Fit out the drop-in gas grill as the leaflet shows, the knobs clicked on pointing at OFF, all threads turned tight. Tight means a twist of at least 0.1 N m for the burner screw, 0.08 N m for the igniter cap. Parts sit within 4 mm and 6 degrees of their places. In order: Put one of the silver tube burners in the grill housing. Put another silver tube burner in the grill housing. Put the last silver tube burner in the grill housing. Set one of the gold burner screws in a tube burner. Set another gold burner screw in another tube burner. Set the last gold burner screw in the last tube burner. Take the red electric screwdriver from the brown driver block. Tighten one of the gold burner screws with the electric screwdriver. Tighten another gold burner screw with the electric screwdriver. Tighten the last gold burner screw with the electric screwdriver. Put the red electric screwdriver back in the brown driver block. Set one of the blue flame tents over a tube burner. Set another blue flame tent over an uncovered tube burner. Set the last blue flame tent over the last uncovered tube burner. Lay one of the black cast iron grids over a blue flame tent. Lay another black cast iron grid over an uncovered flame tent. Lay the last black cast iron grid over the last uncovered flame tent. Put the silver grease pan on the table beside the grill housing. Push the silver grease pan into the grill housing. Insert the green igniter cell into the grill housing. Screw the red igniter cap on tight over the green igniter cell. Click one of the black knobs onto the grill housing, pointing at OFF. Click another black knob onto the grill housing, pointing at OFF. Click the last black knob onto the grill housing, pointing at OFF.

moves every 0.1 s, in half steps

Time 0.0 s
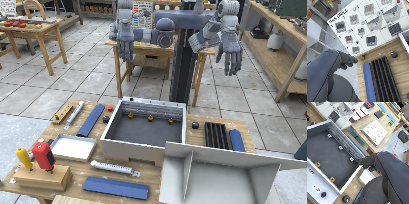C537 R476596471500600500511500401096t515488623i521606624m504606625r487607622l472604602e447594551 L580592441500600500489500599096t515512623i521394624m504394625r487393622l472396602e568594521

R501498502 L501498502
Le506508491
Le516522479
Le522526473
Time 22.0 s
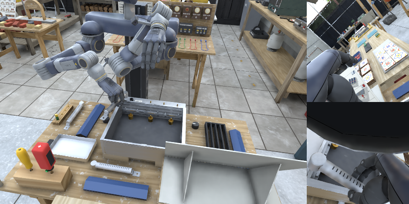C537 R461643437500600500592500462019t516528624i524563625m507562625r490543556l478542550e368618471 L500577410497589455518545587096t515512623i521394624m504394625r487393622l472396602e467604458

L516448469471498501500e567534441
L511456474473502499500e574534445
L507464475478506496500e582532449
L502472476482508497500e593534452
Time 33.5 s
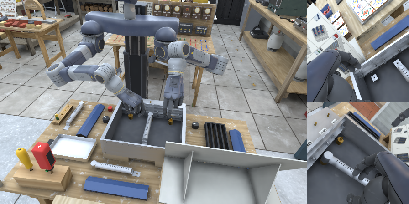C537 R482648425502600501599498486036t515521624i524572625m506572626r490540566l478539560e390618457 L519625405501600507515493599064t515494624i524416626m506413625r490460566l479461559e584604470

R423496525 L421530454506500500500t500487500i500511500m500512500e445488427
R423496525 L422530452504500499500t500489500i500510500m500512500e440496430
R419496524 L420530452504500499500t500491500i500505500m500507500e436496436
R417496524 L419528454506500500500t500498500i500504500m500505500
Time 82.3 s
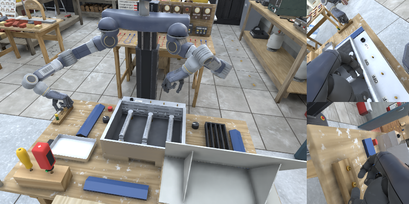C537 R379683465522592469591491540011t518529607i518565608m506543574r490540566l479539560e368634538 L530633453500600500599500486035t515478624i524428625m506428625r490460566l479461559e601621493

R501508502
hold
hold
Rt500504500i500495500
Rt500505500
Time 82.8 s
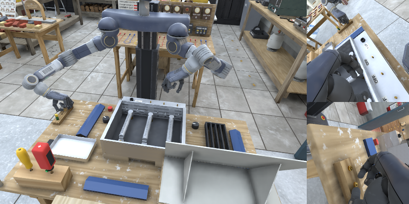C537 R379684465522592469591491540010t518529606i518565608m506543574r490540566l479539560e368634538 L530633453500600500599500486035t515478624i524428625m506428625r490460566l479461559e601621493

Ri501495500
Ri501494499
hold
Rt500501500i500495500
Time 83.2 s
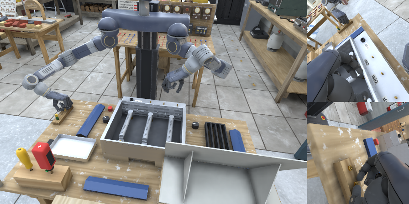C537 R379684465522592469591491540002t517534606i519557608m506543574r490540566l479539560e368634538 L530633453500600500599500486035t515478624i524428625m506428625r490460566l479461559e601621493

Rt500502500i500495500
Rt500503500i500495500
Rt501500500i500499499l500500499
Rm500500498r500500498l500500498
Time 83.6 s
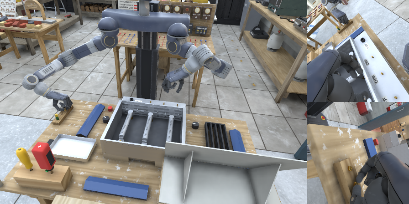C537 R379684465522592469591491540000t517534607i519555608m506543574r490540566l478539559e368634538 L530633453500600500599500486035t515478624i524428625m506428625r490460566l479461559e601621493

Rm500500497
Rt500502499i500498499r500500497l501500498
Rm500500498
hold
hold
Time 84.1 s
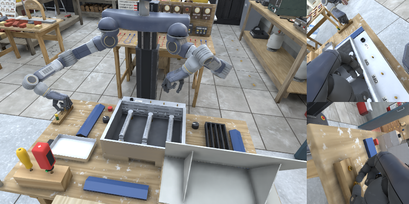C537 R379684465522592469591491540000t518534606i519555608m506543571r490540563l479539557e368634538 L530633453500600500599500486035t515478624i524428625m506428625r490460566l479461559e601621493

R501496502
R501492502
R499488502
R499488502
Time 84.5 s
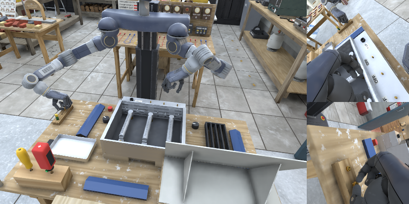C537 R379682465522592469591491540000t518534606i519555608m506543571r490540563l479539557e368634538 L530633453500600500599500486035t515478624i524428625m506428625r490460566l479461559e601621493

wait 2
R502498501
hold
R501492502
R501460502500502500500
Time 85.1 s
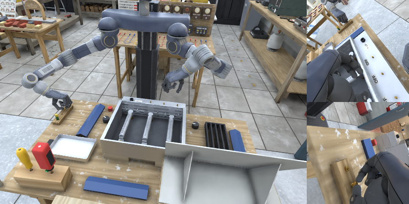C537 R379681465522592469591491540000t518534606i519555608m506543571r490540563l479539557e368634538 L530633453500600500599500486035t515478624i524428625m506428625r490460566l479461559e601621493

R501426502500504500500e486470507
R502412501500508500500e483462508
R507412498500510500500e488468505
R523418490500510500500e492474498
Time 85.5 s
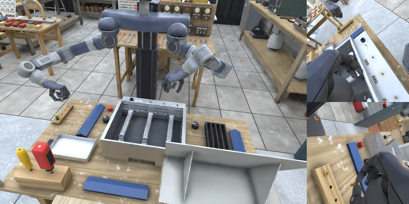C537 R380664464520592468593492535000t518534606i519555608m506543571r490540563l479539557e365627540 L530633453500600500599500486035t515478624i524428625m506428625r490460566l479461559e601621493

R541432478500510500500e494478490
R559454466500510500500
R571472459499510498500
R576484456498510499500
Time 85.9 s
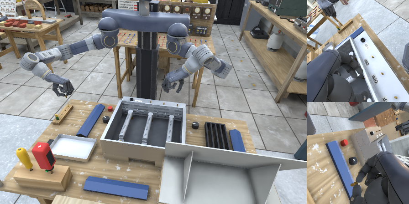C537 R392653457518592466596491527000t518534606i519555608m506543571r490540563l479539557e365625536 L530633453500600500599500486035t515478624i524428625m506428625r490460566l479461559e601621493

R578490456500508500500e507500465
R578492456500508500500e508496463
R578492456498510499500e509496459
R578492456498508499500e511498457
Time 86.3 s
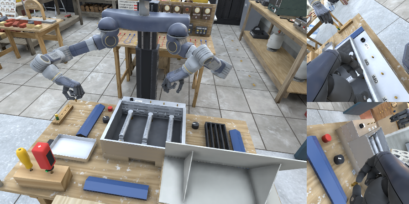C537 R409651447515593466597492521000t518534606i519555608m506543571r490540563l479539557e366624528 L530633453500600500599500486035t515478624i524428625m506428625r490460566l479461559e601621493

R576490456498508499500e515496452
R576490456498510499500e517494451
R576490456498510499500e520494449
R576492456498508499500e523492446
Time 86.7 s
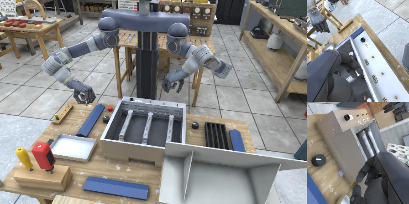C537 R426649436513593464599492514000t518534606i519555608m506543571r490540563l479539557e370623517 L530633453500600500599500486035t515478624i524428625m506428625r490460566l479461559e601621493

R576492456499508498500e525486445
R576490456500510500500
R575490458500510500500
R577492458498508499500
